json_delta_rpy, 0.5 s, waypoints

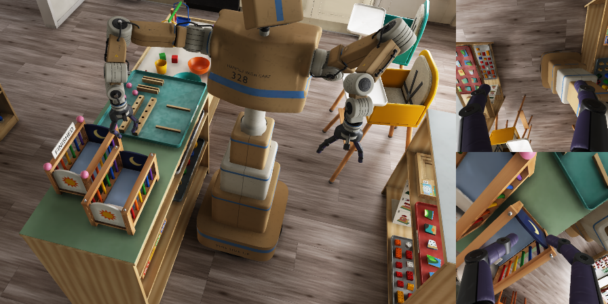R 358 -469 253, -1 1 -100, -76 65 1, 42, tips 0 -30 146, 0 29 147. L 325 373 375, 0 0 -100, 0 -100 0, 126, tips 0 75 146, 0 -74 147. Base. Camera 1322 196 1439, -63 -15 -76, -27 96 4

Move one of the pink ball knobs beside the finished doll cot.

{"right": {"position": {"x": -119.1, "y": -150.9, "z": -57.4}, "rotation": {"roll": -0.1, "pitch": -0.4, "yaw": 27.1}, "grip": 0.34, "index": {"index_x": 0.0, "index_y": 0.7, "index_z": 0.5}}, "left": {"position": {"x": -0.4, "y": -0.5, "z": 0.3}}, "base": {"forward": -0.2, "left": -0.1, "turn_left": 0.0}}
